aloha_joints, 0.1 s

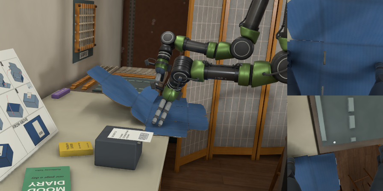R joints 10 6 90 33 -93 80, 533 -259 840, 17 -14 -98, -3 -99 14, 126, tips 0 -102 128, 12 102 129, -12 102 129. L joints -10 -7 96 39 -67 83, 483 98 800, 35 2 -94, 0 -100 -2, 126, tips 0 102 127, 12 -103 129, -12 -103 128. Torso joints 692. Base. Camera 377 1385 1209, 13 -96 -24, -99 -14 6
[-0.168, -0.127, 1.668, 0.678, -1.171, 1.450, 1.00, 0.000, 0.102, 0.127, 0.012, -0.103, 0.129, -0.012, -0.103, 0.128, 0.183, 0.107, 1.577, 0.579, -1.616, 1.394, 1.00, 0.000, -0.102, 0.128, 0.012, 0.102, 0.129, -0.012, 0.102, 0.129, 0.692, 0.000, 0.000, 0.000]

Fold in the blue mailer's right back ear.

[-0.174, -0.126, 1.638, 0.671, -1.150, 1.445, 1.00, 0.000, 0.104, 0.126, 0.012, -0.102, 0.129, -0.012, -0.102, 0.128, 0.181, 0.109, 1.576, 0.577, -1.617, 1.396, 1.00, 0.000, -0.104, 0.126, 0.012, 0.102, 0.128, -0.012, 0.102, 0.128, 0.691, 0.000, 0.000, -0.001]
